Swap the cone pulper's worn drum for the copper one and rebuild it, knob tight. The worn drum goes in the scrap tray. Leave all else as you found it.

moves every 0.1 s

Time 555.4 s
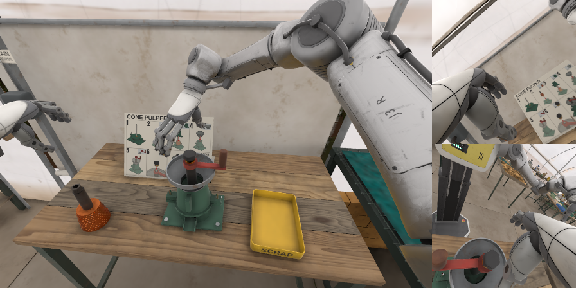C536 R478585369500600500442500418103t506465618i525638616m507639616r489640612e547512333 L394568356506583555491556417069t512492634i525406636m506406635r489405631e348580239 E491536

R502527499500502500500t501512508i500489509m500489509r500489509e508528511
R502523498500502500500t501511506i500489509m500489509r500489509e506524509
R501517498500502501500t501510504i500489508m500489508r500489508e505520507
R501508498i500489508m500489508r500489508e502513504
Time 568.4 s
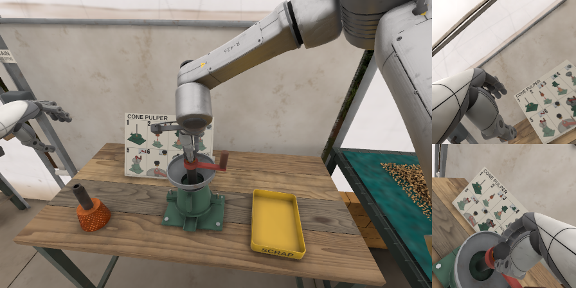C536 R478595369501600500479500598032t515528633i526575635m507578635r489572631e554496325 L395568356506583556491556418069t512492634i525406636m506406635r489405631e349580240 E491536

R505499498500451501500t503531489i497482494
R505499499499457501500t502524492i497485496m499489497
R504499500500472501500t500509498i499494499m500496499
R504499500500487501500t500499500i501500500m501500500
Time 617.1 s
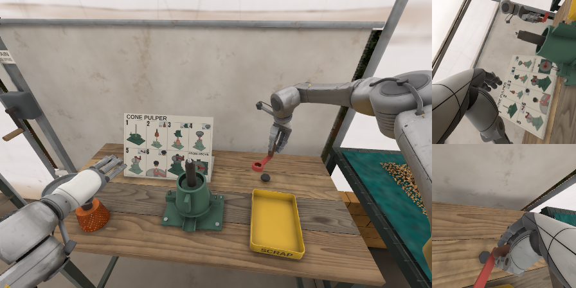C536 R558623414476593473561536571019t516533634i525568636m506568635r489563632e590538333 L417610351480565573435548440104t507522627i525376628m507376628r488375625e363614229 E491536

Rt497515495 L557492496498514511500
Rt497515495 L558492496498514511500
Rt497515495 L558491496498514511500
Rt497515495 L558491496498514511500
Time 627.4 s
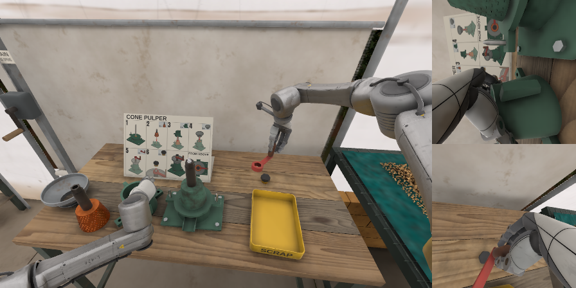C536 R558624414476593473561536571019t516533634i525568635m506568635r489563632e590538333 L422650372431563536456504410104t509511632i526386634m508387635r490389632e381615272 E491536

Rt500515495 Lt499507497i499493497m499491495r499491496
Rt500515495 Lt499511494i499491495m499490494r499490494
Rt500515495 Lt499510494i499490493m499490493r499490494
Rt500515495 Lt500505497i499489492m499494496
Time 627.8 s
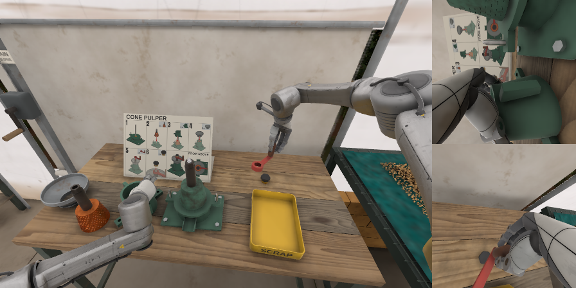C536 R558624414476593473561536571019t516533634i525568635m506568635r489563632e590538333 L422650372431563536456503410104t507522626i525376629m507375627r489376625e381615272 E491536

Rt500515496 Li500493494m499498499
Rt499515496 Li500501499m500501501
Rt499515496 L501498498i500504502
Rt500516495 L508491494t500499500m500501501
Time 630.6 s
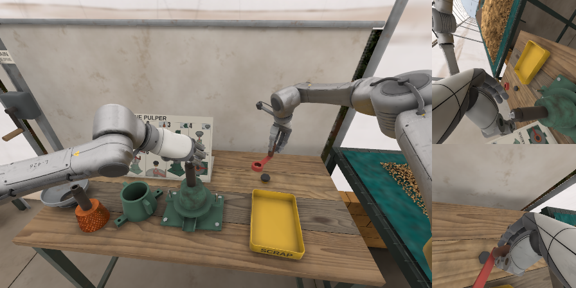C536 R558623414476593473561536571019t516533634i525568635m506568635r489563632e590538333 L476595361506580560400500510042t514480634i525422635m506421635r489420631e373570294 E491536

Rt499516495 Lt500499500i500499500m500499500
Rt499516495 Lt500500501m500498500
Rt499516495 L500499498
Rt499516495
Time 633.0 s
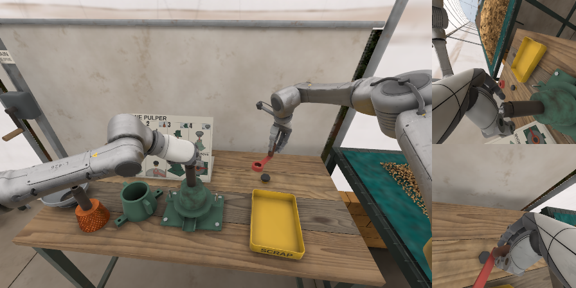C536 R558623414476593473561536571019t516533634i525568635m506568635r489563632e590538333 L477604367508580559401500513028t514480634i517419635m506453579r489457571e376574295 E491536

Rt499516495 Lt500499500i500504500m500500501r500500501
Rt499516495 Lt500498501i499503501
Rt499516495 Lt501496500i500504500
Rt499516495 Lt501496500i500505500
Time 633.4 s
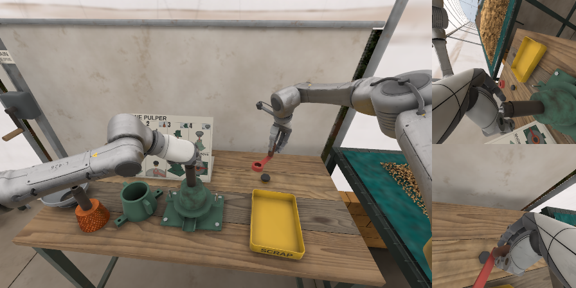C536 R558623414476593473561536571019t516533634i525568635m506568635r489563632e590538333 L477604367508580559401500513025t514478634i516422635m506453580r489457572e376574295 E491536

Rt499516495 Lt501495500i500506500
Rt499516495
Rt499516495 Lt501496500i500505500
Rt499516495 Lt501496500i500506500
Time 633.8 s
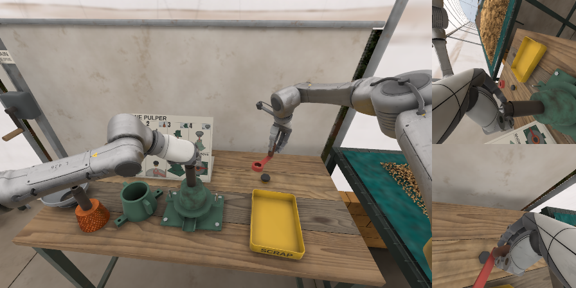C536 R558623414476593473561536571019t516533634i525568635m506568635r489563632e590538333 L477604367508580559401500513017t515474634i517428636m506453580r489457572e376574295 E491536

Rt499516495 Lt501496500i500506500
Rt499516495 Lt501496500i500506500
Rt499516495 Lt501495500i500501499
Rt499516495
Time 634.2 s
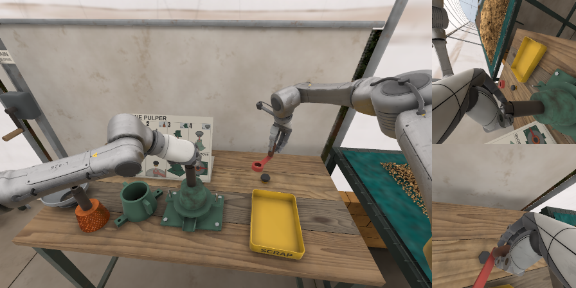C536 R558623414476593473561536571019t516533634i525568635m506568635r489563632e590538333 L477604367508580559401500513012t515470634i516430636m506453581r489457572e376574295 E491536

Rt499516495 Lt501485496i503519494m500500498r500500498
Rt499516495 Lt503470489i506534486m500500496r500500497
Rt499516495 Lt505459480i509545476r500500497
Rt499516495 Lt505459480m500500497r500500497
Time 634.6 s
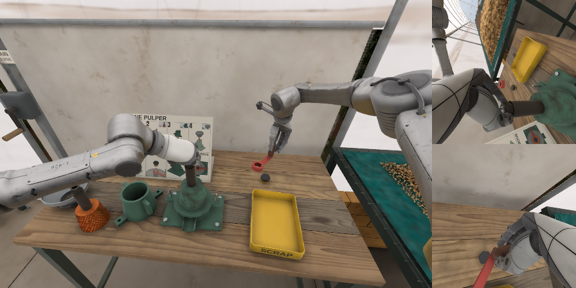C536 R558623414476593473561536571019t516533634i525568635m506568635r489563632e590538333 L477604367508580559401500513008t516467634i517433635m507453577r489457569e376574295 E491536

Rt499516495 Lt505458479m500500497r500500497
Rt499516495 Lt505459480m500500497r500500497
Rt499516495 Lt505460480m500500497r500500497
Rt499516495 Lt505460480m500500497r500499497
Rt499516495 Lt505460480m500500497r500499497
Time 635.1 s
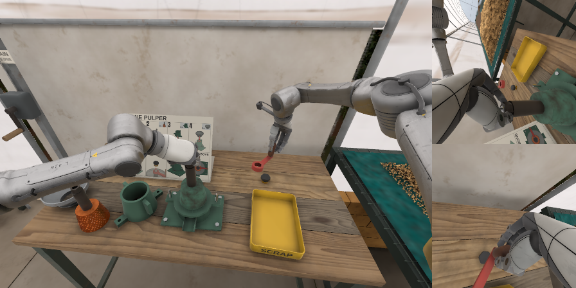C536 R558623413476593473561536571019t516533634i525568635m506568635r489563632e590538333 L477604367508580559401500513008t516467634i517432635m507453572r489456564e376574295 E491536

Rt499516495 Lt505460480m500500497r500499497
Rt499516495 Lt505460481m500500497
Rt499516495 Lt505460481m500500497r500499498
Rt499516495 Lt505460480m500499498
Rt499516495 Lt505460480r500498499
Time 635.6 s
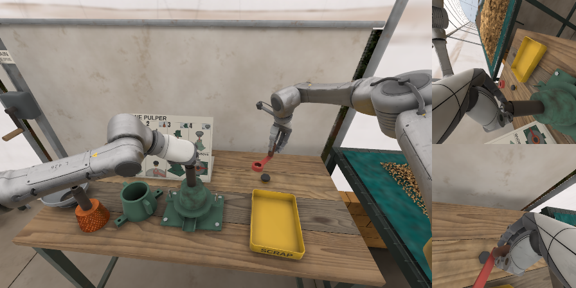C536 R558623413476593473561536571019t516533634i525568635m506568635r489563632e590538333 L477604367508580559401500513009t516467634i517432635m507451568r489453560e376574295 E491536

Rt499516495 Lt505460480m500499499
Rt499516495 L500498498t504460480
Rt499516495 L500493498t504460481
Rt499516495 L500485498t504460481
Rt499516495 L500474498501500500500t504460480
Rt499516495 L500465497t505460480
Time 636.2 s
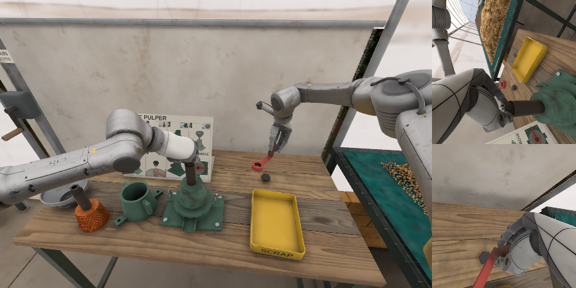C536 R558623413476593473561536571019t516533634i525568635m506568635r489563632e591538332 L477600367508581559401500513009t516467634i517432635m507451567r489453560e376571295 E491536

Rt499516495 L500461497t505460480
Rt499516495 L500458496t505460480
Rt499516495 L499458497t505460480
Rt499516495 L499460497t505460480
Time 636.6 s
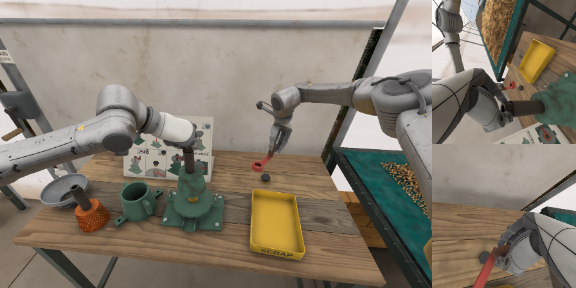C536 R558623413476593473561536571019t516533634i525568635m506568635r489563632e591537332 L477586367508580559401500513009t516467634i517432636m507451567r489453560e376562297 E491536

Rt499516495 L499463497t505460480
Rt499516495 L500463497t505460480
Rt499516495 L500462497t505460480
Rt499516495 L499462497t504460480
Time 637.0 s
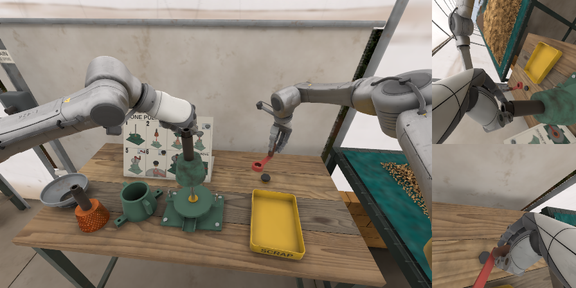C536 R558623413476593473561536571019t516533634i525568635m506568635r489563632e591537332 L477574367508580559401500513009t516467634i517432636m507451567r489453560e377554298 E491536

Rt499516495 L499462497t504460480
Rt499516495 L499463497t505460480
Rt499516495 L500463497t504460480
Rt499516495 L500463497t504460480
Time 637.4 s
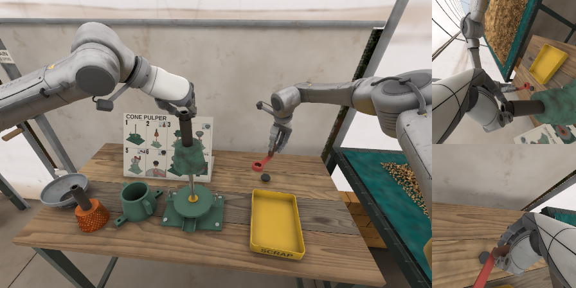C536 R558623413476593473561536571019t516533634i525568635m506568635r489563632e591537332 L477560367508580559401500513009t516467634i517432636m507451567r489453560e378545300 E491536

Rt499516495 L503465496t504460480
Rt499516495 L509469494t504460480
Rt499516495 L522479492500502500500t504460480e517487511
Rt499516495 L536491490t504460480e524491516
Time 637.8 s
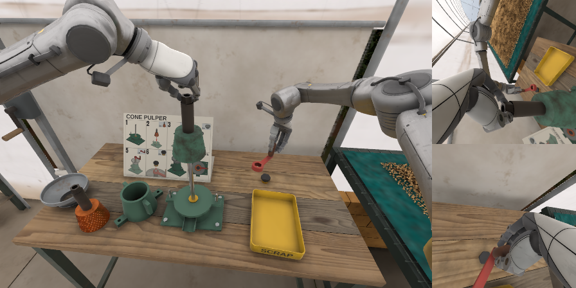C536 R558623413476593473561536571019t516533634i525568635m506568635r489563632e591538332 L480548367508580559401500513009t516467634i517432636m507451567r489453560e383538302 E491536

Rt499516495 L546504488501503500500t504460480e528499519
Rt499516495 L551511486501503500500t504460480
Rt499516495 L552515486500504500500t504460480
Rt499516495 L551515486500504500500t504460480
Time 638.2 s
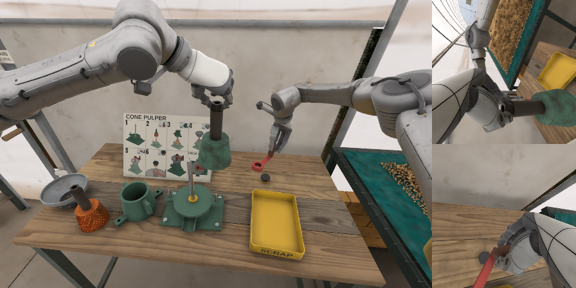C536 R558623413476593473561536571019t516533634i525568635m506568635r489563632e590538332 L502552362511580558402499518009t516467634i517432636m507451567r489453560e395538310 E491536

Rt499516495 L550515486501503499500t504460480
Rt499516495 L550515486501503499500t504460480
Rt499516495 L550516486501503499500t504460480
Rt499516495 L549518486501504500500t504460480
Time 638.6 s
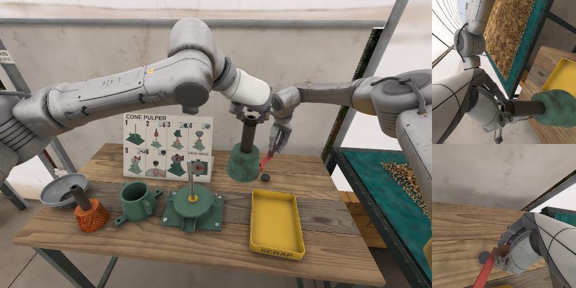C536 R558623413476593473561536571019t516533634i525568635m506568635r489563632e590537332 L523560358513580558403500523009t516467634i517432636m507451567r489453560e411542317 E491536

Rt499516495 L547523486501504500500t504460480
Rt499516495 L543528487500504499500t504460480
Rt499516495 L537535489500503499500t504460480
Rt499516495 L532539491501503499500t504460480
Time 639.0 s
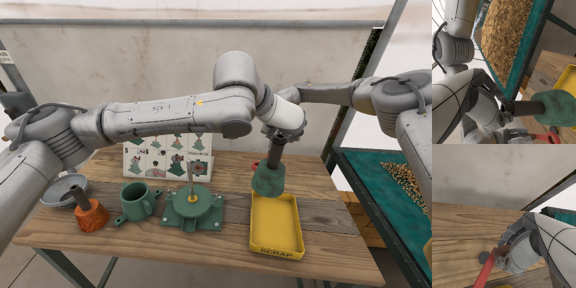C536 R558623413476593473561536571019t516533634i525568635m506568635r489563632e590537332 L540571354516581557404500527009t516467634i517432636m507451567r489453560e426550321 E491536

Rt499516495 L525545492501504499500t504460480
Rt499516495 L518548493500504499500t504460480
Rt499516495 L511550494500503500500t504460480
Rt499516495 L506547495501502500500t504460480
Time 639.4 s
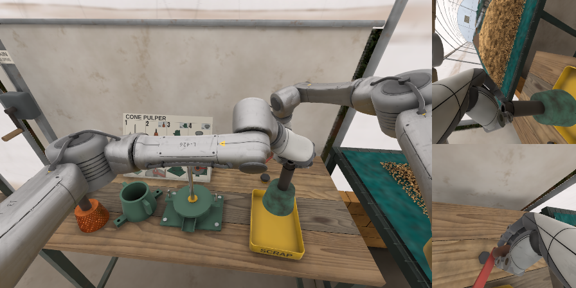C536 R558623413476593473561536571019t516533634i525568635m506568635r489563632e590537332 L551591352519581556405500532009t516467634i517432636m507451567r489453560e433564321 E491536

Rt499516495 L502537496501502500500t504460480
Rt499516495 L499524497t504460480
Rt499516495 L498509496t504460480
Rt499516495 L498501496t504460480
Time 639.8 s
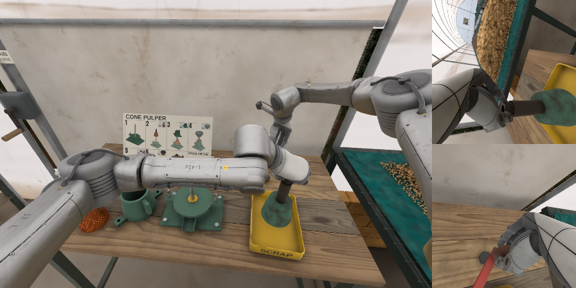C536 R558623413476593473561536571019t516533634i525568635m506568635r489563632e590537332 L553606352520580556406500534009t516467634i517432636m507451567r489453560e434573319 E491536

Rt499516495 Lt504460480
Rt499516495 Lt504460480
Rt500516495 Lt504460480
Rt500516495 Lt504460480
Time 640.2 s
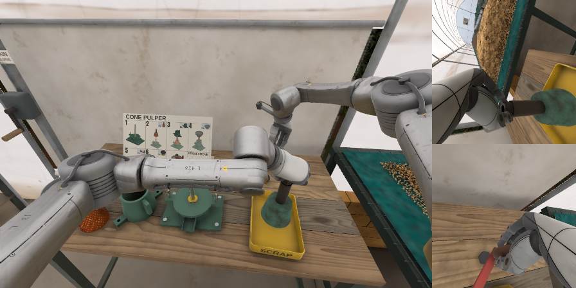C536 R558623413476593473561536571019t516533634i525568635m506568635r489563632e590537332 L552607352520580556406500534009t516467634i517432636m507451567r489453560e433573319 E491536

Rt500516495 Lt504460480
Rt500516495 L498495497t504460480
Rt500516495 Lt504460480
Rt500516495 Lt504460480
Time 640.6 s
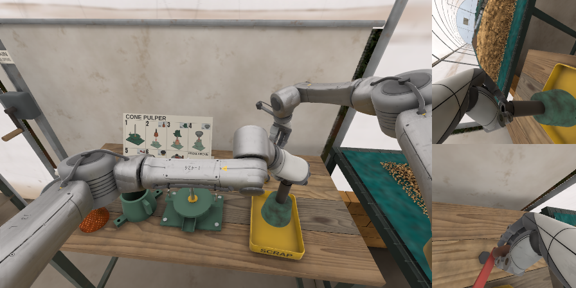C536 R558623413476593473561536571019t516533634i525568635m506568635r489563632e590537332 L552606352520580556406500534009t516467634i517432636m507451567r489453560e433573319 E491536

Rt500516495 Lt504460480
Rt500516495 Lt504460480
Rt500516495 L499501497t504460480
Rt500516495 L498509498500501499500t504460480
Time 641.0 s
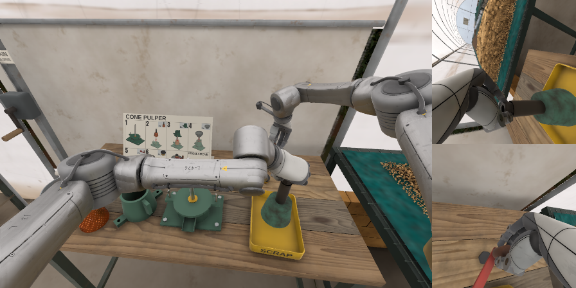C536 R558623413476593473561536571019t516533634i525568635m506568635r489563632e590537332 L552607352520580556406500534009t516467634i517432636m507451567r489453560e433574319 E491536

Rt500516495 L497518498t504460480
Rt500516495 L496522499500500499500t504460480
Rt500516495 L496521498500500499500t504460480
Rt500516495 L497516498500500499500t504460480
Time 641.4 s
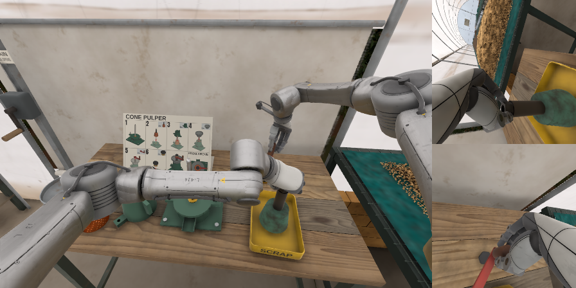C536 R558623413476593473561536571019t516533634i525568635m506568635r489563632e590537332 L552617352522580555406501535009t516467634i517432636m507451567r489453560e432581317 E491536

Rt500516495 L498510497t504460480
Rt500516495 L499507497t504460480
Rt500516495 L499506498t502478493i504525491
Rt500516495 Lt500501500i500501500
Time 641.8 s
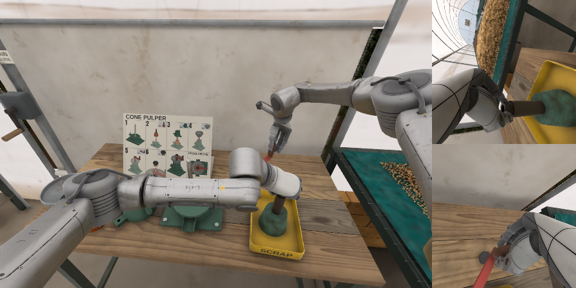C536 R558623413476593473561536571019t516533634i525568635m506568635r489563632e590537332 L552622352522580556406502534009t516467634i517432636m507451567r489453560e432584316 E491536

Rt500516495 L498500498i500499500
Rt500516495 Li499499500
Rt500516495 Lt500499499i499499499
Rt500516495 Li500499500
Rt500516495 L499499498t499504500i500495500m500500501
